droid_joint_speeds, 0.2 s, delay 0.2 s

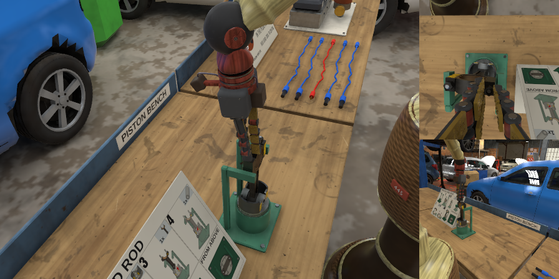R joints 5 19 27 79 0 63 -148, 621 -52 297, -13 1 -99, 61 79 -7, 13. Torso joints 303. Base. Camera 845 472 814, -20 -73 -65, -95 30 -5

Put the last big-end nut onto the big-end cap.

[-0.05, 0.00, 0.01, 0.00, -0.12, 0.00, 0.14, 0.94, 0.000, 0.000, 0.000, 0.00]
